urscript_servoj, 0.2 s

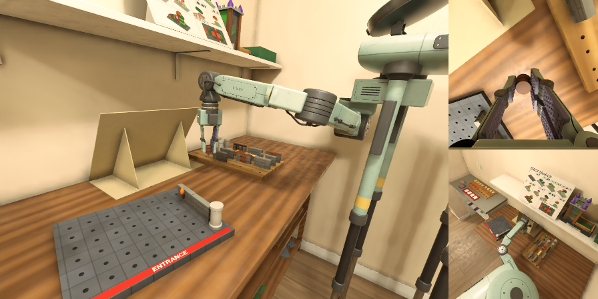R joints -93 102 84 79 79 98 35, 585 461 128, 0 0 -100, -39 -92 0, 24. Torso joints 618. Base. Camera -10 969 355, 68 -68 -28, -69 -72 6
servoj([-1.6195, 1.7793, 1.4608, 1.3827, 1.3831, 1.7135, 0.6153])
rq_move(204)
set_torso([0.618])
set_base([0.000, 0.000, 0.0000])

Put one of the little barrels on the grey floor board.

servoj([-1.6190, 1.7787, 1.4611, 1.3808, 1.3829, 1.7134, 0.6166])
rq_move(254)
set_base([0.000, 0.002, 0.0024])
